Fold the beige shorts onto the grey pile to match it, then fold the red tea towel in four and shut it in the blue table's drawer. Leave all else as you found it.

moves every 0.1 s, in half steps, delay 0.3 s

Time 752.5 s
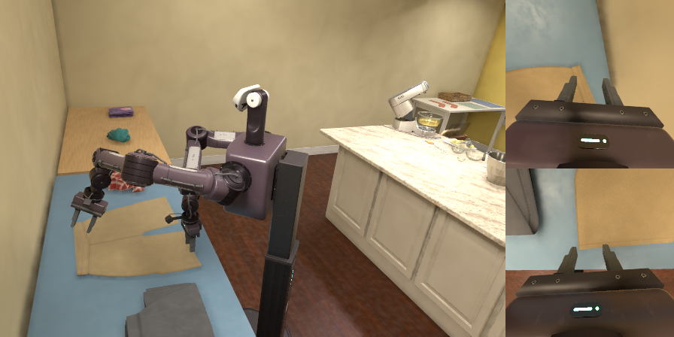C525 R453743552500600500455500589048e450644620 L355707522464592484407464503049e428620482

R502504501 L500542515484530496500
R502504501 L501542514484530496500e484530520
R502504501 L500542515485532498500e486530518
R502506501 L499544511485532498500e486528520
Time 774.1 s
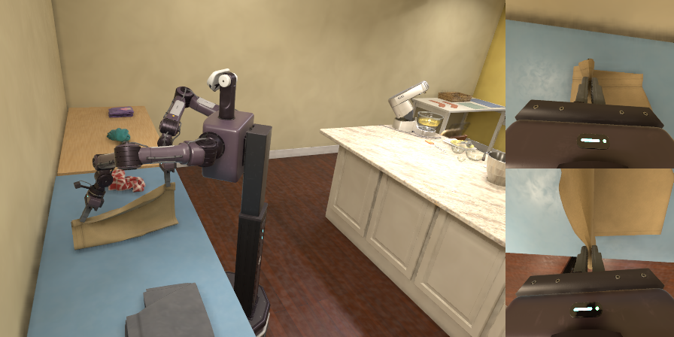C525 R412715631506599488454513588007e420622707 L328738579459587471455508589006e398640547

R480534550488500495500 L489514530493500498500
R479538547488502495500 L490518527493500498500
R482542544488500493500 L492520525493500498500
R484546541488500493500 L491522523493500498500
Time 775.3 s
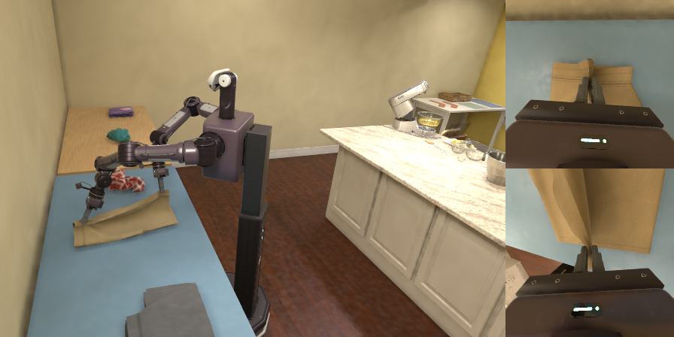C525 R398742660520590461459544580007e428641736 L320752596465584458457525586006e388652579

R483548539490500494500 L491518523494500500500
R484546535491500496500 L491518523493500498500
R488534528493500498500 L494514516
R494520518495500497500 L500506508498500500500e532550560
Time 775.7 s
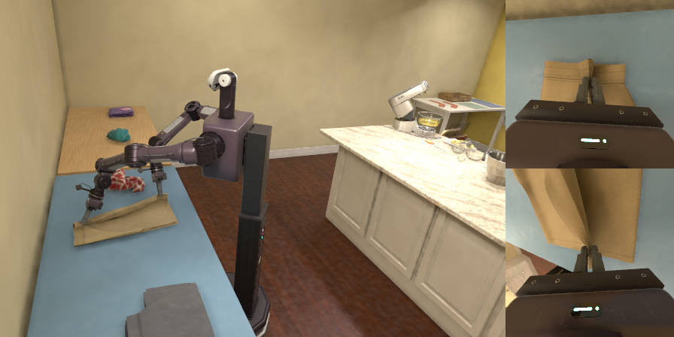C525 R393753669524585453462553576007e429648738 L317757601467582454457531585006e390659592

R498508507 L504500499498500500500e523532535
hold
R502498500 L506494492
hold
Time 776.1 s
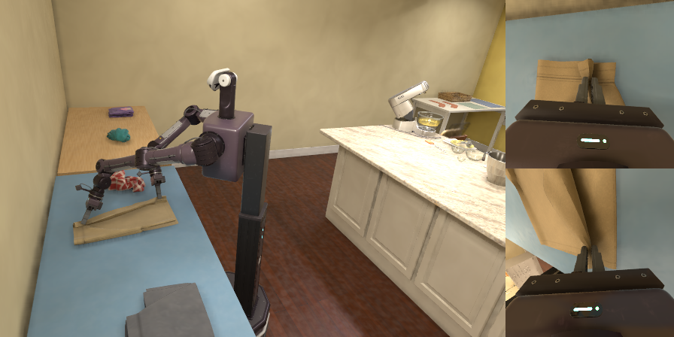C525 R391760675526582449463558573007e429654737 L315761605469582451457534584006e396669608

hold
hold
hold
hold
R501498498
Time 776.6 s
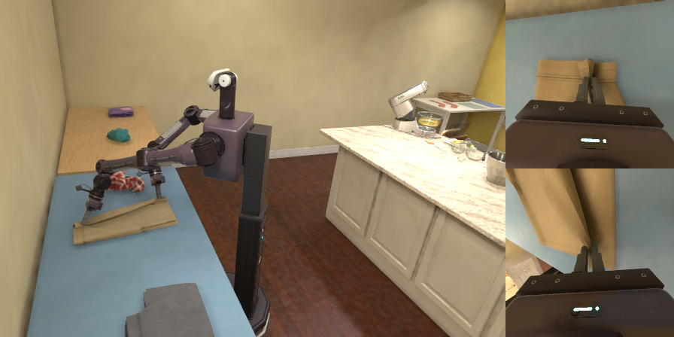C525 R390760675526582449463557573007e429654736 L315761605469581451457534584006e396671609

hold
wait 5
R504502501507500504500 L507498494503502503500
R507504502514500507500 L509498494507502504500
R509502504521500509500 L510498491512500507500
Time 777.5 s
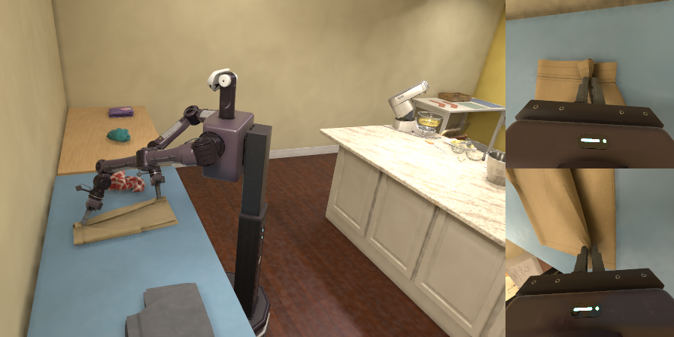C525 R390760675526582449463557573007e429654736 L315760605469581451457534584006e396671608

R510502506524500513500e495478495 L511498495517500508500
R510504506519500510500 L509498496514500505500
R507502502512500505500 L508498498507500504500
R505500503507500502500
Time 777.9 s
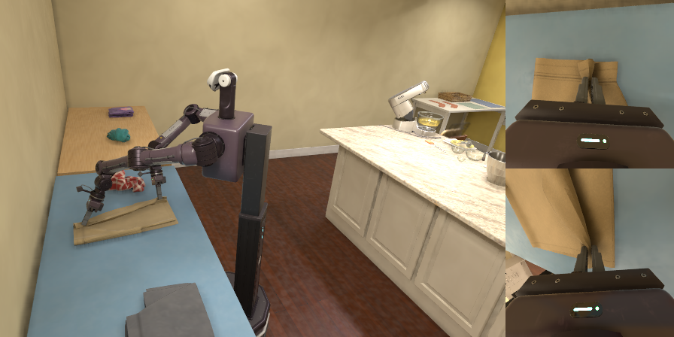C525 R391761675521589459460546579007e429652737 L316761604465583457457527586006e391665597

hold
hold
hold
R502500501505500503528 L502498500504500501530
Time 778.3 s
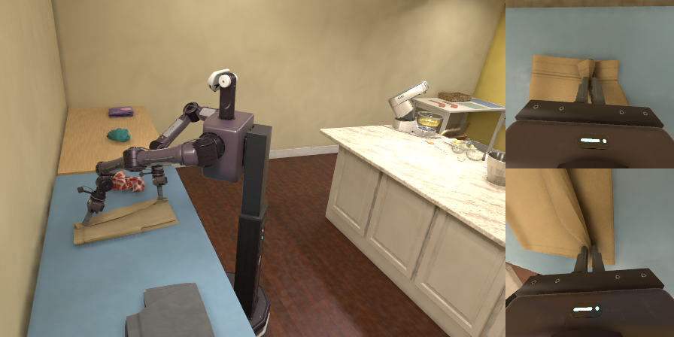C525 R392762676517593466458538583007e428650736 L317761604463584461456521587006e390662589

R501500504507500504500
R501500506512500505500 L500500500505500503500
R501500506514500507500 L499500504507500504500
R499498504514500507500 L500498506509500502500
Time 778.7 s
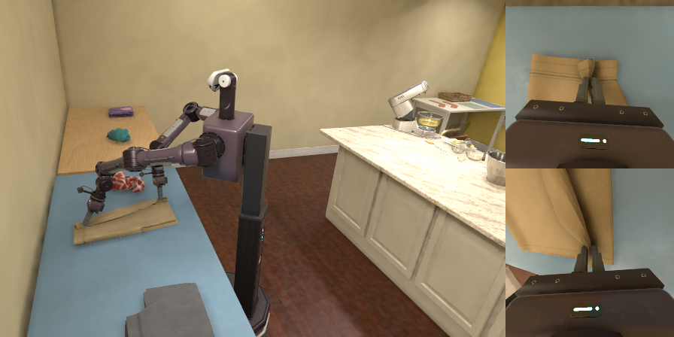C525 R392762676516594468458535583007e428649736 L317761604463585462456520588006e390662588

R499498504514500507500 L500498506509500502500
R499498504514500507500 L501500504507500504500
R499498504514500507500 L501500504507500504500
R499500504510500506500 L500498502505500503500
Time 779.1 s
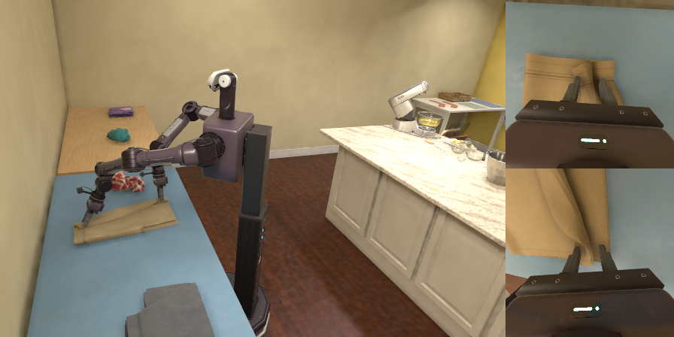C525 R392762678511597478456524587035e427648734 L316761605461586467455514588036e389661585

R500500502507500504500 L500498502504500501500
hold
L502498501
hold
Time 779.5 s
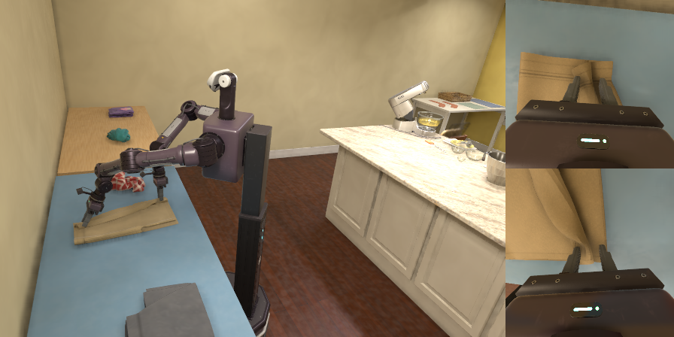C525 R391762678507599487455515588035e425646732 L316761606459587471455509589036e389661582

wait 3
L504498499
L503498497
L503498497
hold
hold
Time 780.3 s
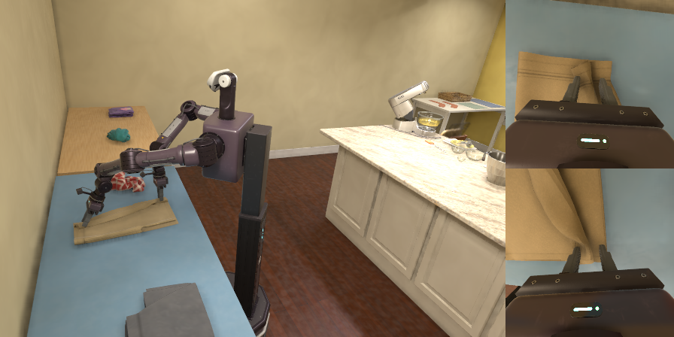C525 R391762678506599488455514588035e425646731 L315761606459587471455508589036e389661582

R502500501505500503500 L502498501503500503500
R501500504510500506500 L501498504508500506500
R499498504515500509500 L500496506512500507500
R498498507519500510500 L498496509515502509500
R496500509519500510500 L498498509515502509500
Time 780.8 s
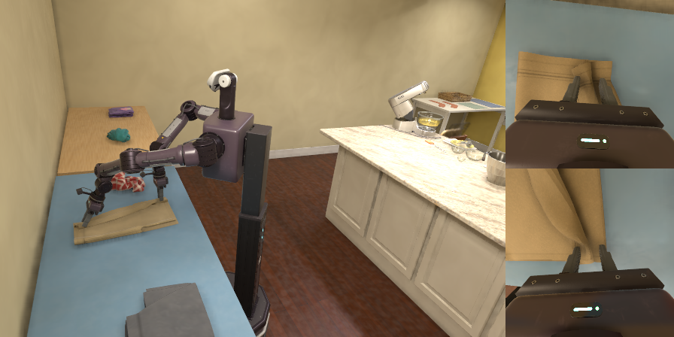C525 R391762679505599489455512589035e425646731 L315762606459587472455507589036e389661581

R495500514517500508500e493514487 L495498514514500507500e502506491
R493500520512500505500e503524505 L493498520510500506500e499502511
R490500527e508522515 L490498527e497506530
R489500532502500501500e507510513 L489496532502500501500
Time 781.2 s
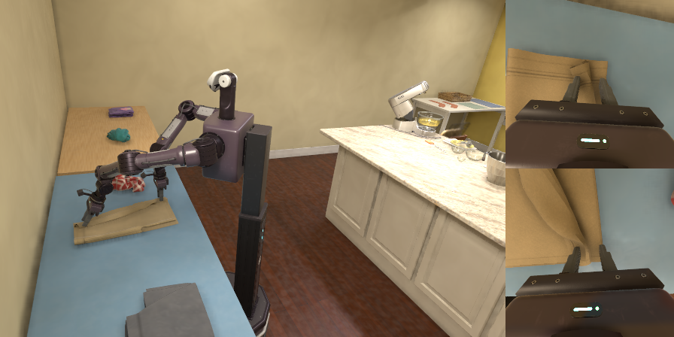C525 R390762680499600502455497589035e422645727 L315761608453586481455495589036e390660574

R489500532502500501500e504504507 L489498530
R488500528502500501500 L488498528502500501500
R488498526502500501500 L490498527
R488496528502500501500 L488498528502500501500
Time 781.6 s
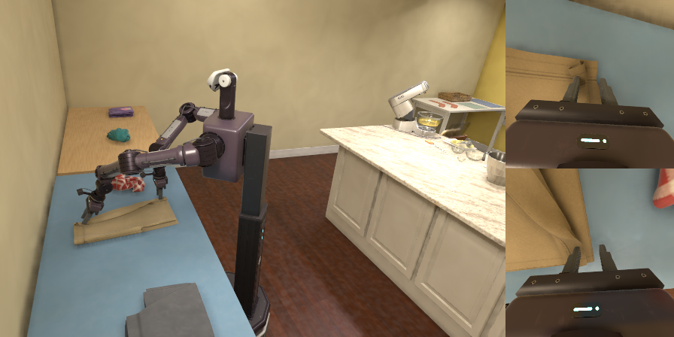C525 R388763685496600508455491589035e424649729 L312761613451586485455490589036e390660577

R488498528502500501500 L490500527502500501500
R488500528505500503500e503506503 L488498528
R488498528e506516509 L490496527502500501500
R489492523e507510511 L494490524
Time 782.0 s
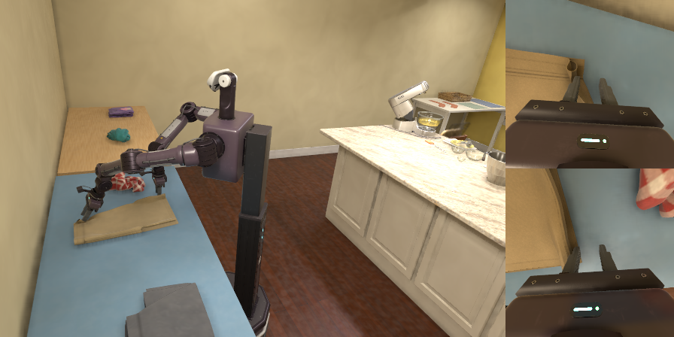C525 R385763692495599510455489589035e425648731 L309761620451586487455488589036e390662583

R490484519 L497484519500500502500
R491476515 L498478517
R492472510 L501474512
R496470507 L503474512
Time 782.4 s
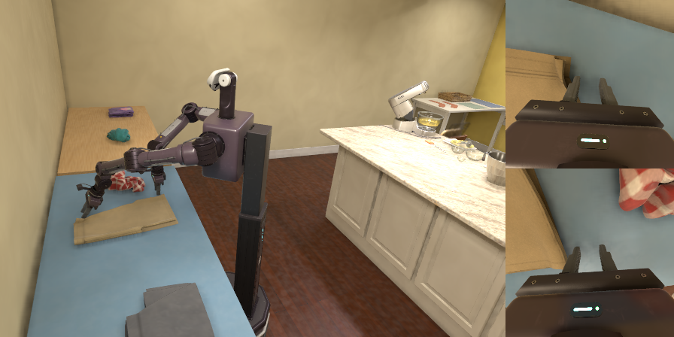C525 R381762698494599512455487589035e426649734 L306761626450586488455487589036e390664590

R494470508 L502474510
R496478507 L504478509
R499486504 L503486505
hold
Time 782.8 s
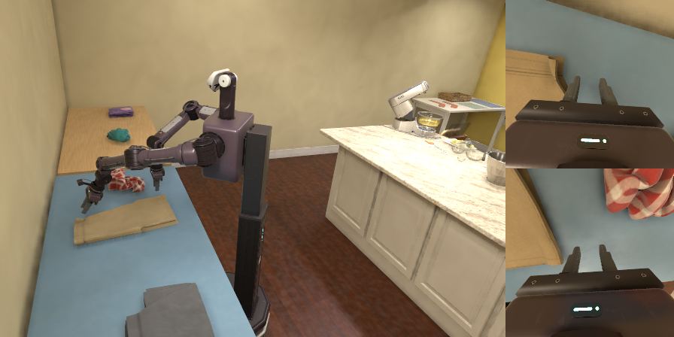C525 R379757700494599512455487588035e428646736 L305756629450585488456486589036e390662592

hold
hold
R502498500
hold
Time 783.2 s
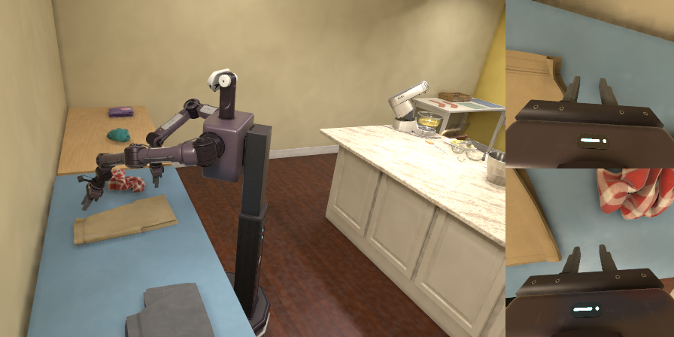C525 R378753702494599512455487588035e428645737 L305753631450586488456486589036e390661593

L503496497
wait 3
R502492500500492500521 L524492504503492495520
R502486501500482498500 L548486511508484492500
R504478501499476496500 L566478516511478487500
R504474501497472497500 L577474520511472485500
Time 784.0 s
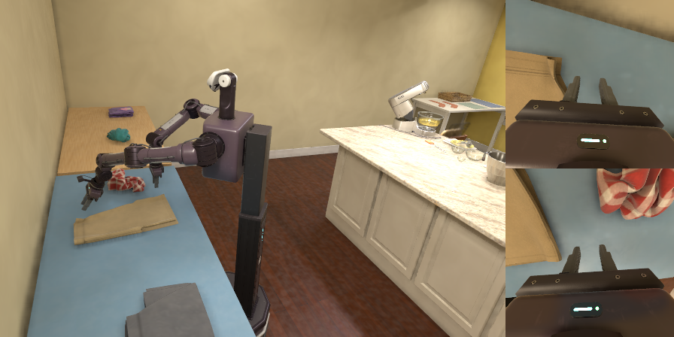C525 R378753702494599512455487588035e428645737 L305753631450586488456486589036e390660592

R504472501497468497500 L582474523510470483500
R505474503497468497500e505480505 L582474523512470483500
R502474501497470497500e505476503 L582474523512470483500
R504474501497468497500e502478500 L582476523512470483500e498486500
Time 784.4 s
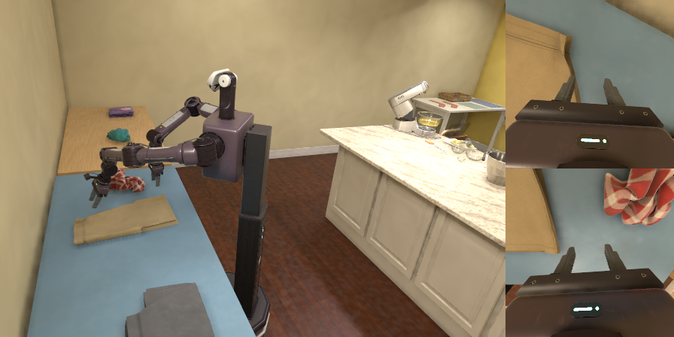C525 R378749702494599509440489579056e430641738 L318749635459590487441485579056e389658589

R504472501497468495500 L582476525512470483500e497474505
R504472501497470497500 L582472525512470483500e498474500
R505474503497470497500 L582474525512470483500e498472500
R504474501497468497500 L582474525514470482500e497470497
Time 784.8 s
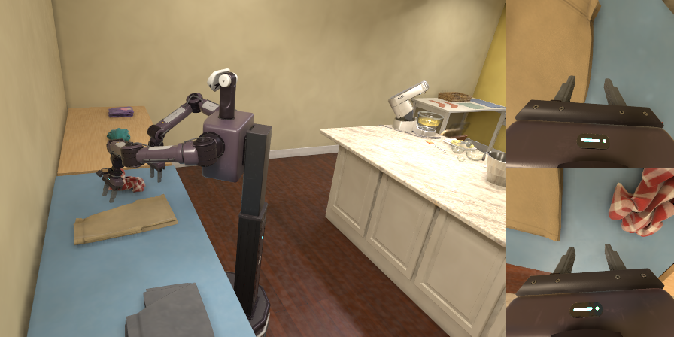C525 R379744702495600506422493562056e431636740 L336744640474596488423487562056e389656587

R504474501497468497500 L582474525514470482500e497468495
R504474501499470496500 L578474524512472483500e500470494
R502478500499478496500 L560478518509478485500e500474498
R504486499499486496500 L542486510506486490500e500480500
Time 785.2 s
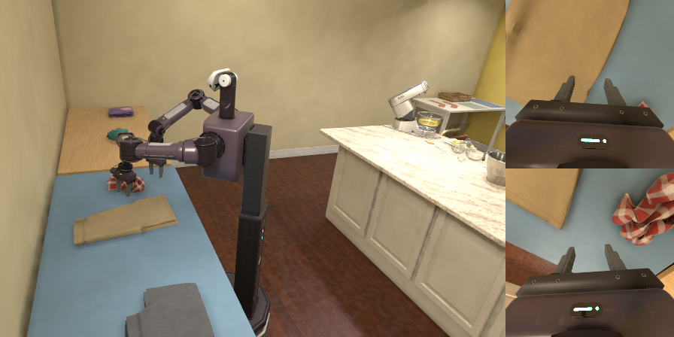C525 R380738703497600502409496541056e433631741 L353738646489599494409492541056e388649585

Re497500497 L522494505503492495500e501490504
R502498500500498500500
hold
hold
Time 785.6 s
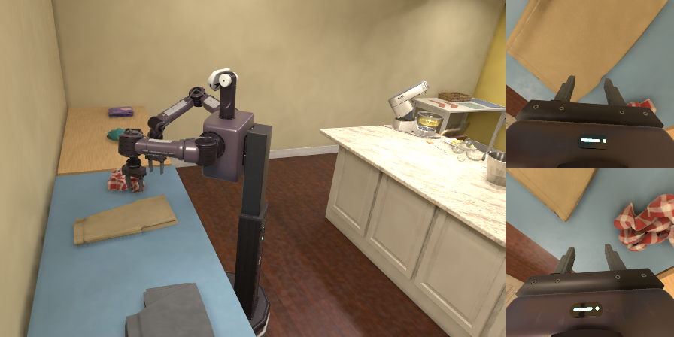C525 R380733703500600501403500525056e434627740 L366733650499600500403499525056e388643583

hold
hold
L502500500
hold
hold
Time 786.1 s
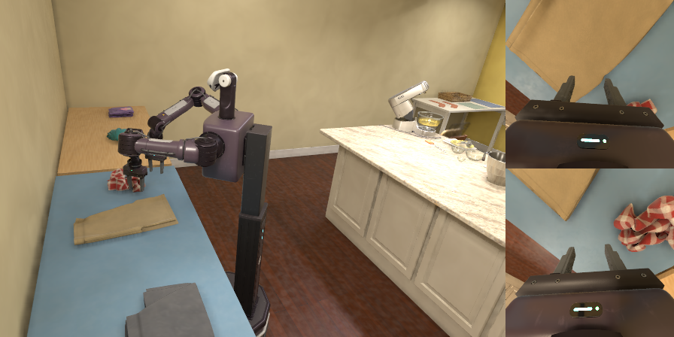C525 R380733703500600501403500524056e434628741 L367733650500600500403500524056e388642583

hold
B500499503
B500495511
B501490523
B501485535
B502480546
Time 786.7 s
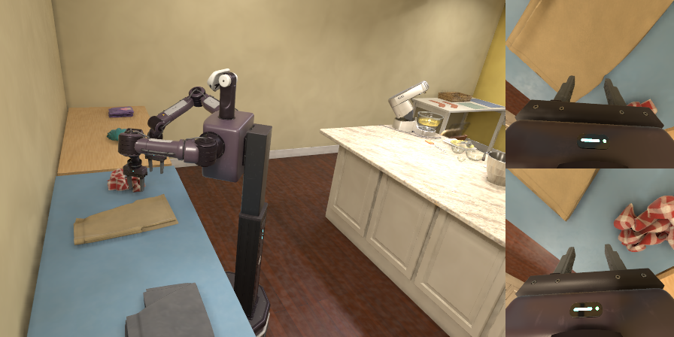C525 R380733703500600501403500524056e434628741 L367733650500600500403500524056e388643583

B502476555
B503473562
B503471568
B503470572
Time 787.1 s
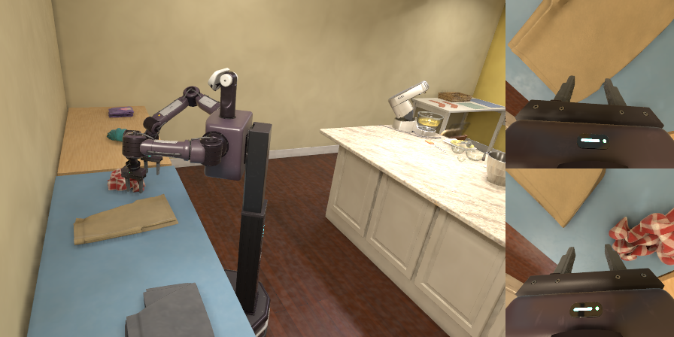C525 R374733697500600501401500514056e424628740 L367733643500600500401500514056e395643579

B504469574
B504469574
B504470572
B503471568
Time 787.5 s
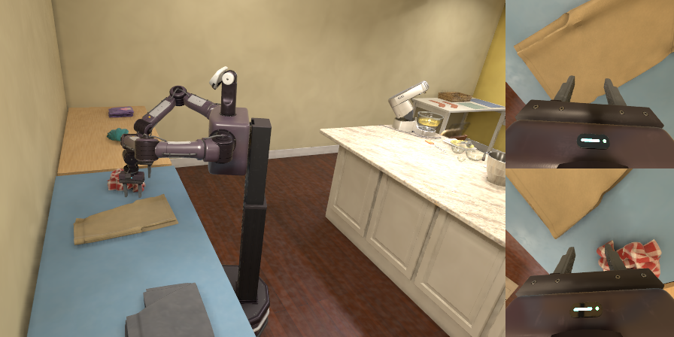C525 R365733684500600501400500493056e405628736 L369733630500600500400500493056e410643572

B503473562
L502498500 B502477554
B502481546
B501486535
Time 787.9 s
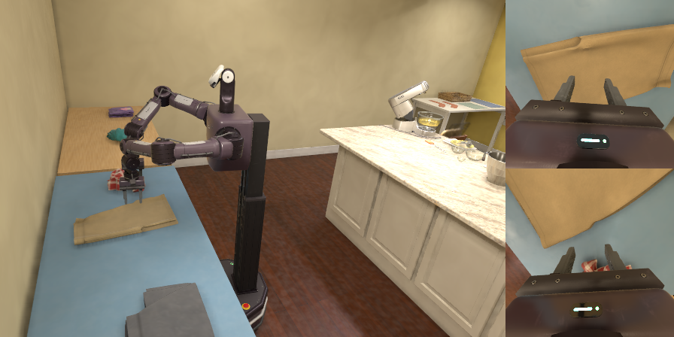C525 R358733668500600501404500470056e385628728 L374733616500600500404500470056e427643569

B501490524
B500495512
hold
hold
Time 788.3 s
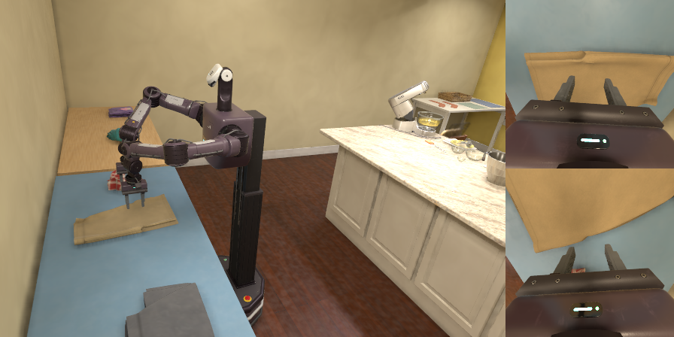C525 R356733657499600500410500457056e374628720 L379733608500600500410500457056e438643569

hold
hold
hold
R502516500 L500516502e493500506
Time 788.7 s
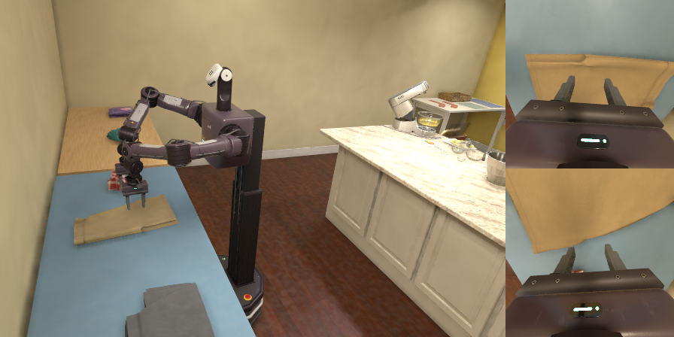C525 R356733655499600500411500455056e373628719 L380733606500600500411500455056e440643569

R503534497 L500534502e489502513
R503550495 L499550502e485514516
R505562495 L499560502
R504564493 L499564502
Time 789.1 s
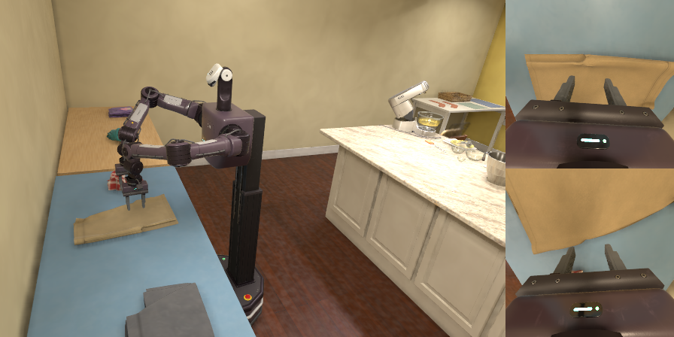C525 R356735655499600500411500455056e372629718 L380735607500600500411500455056e439642569

R504566493 L499566502
R502564493498502500500 L499564504500502500500
R503560495 L499560504
R503546497e500542485 L499546502
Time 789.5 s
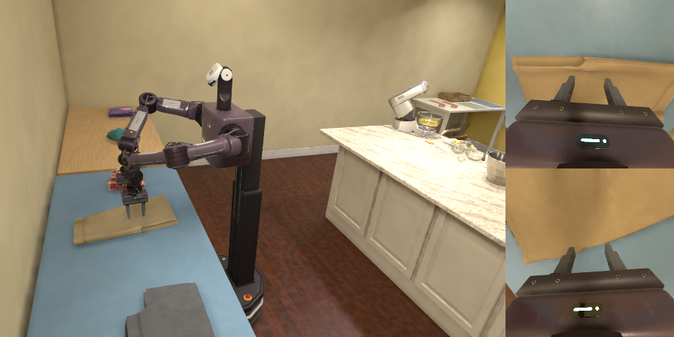C525 R356748654500600501411500455056e371636714 L379748607500600500411500455056e437648572

R504530499500500500500e500538492 L500530500
R504512499 L502512501
hold
hold
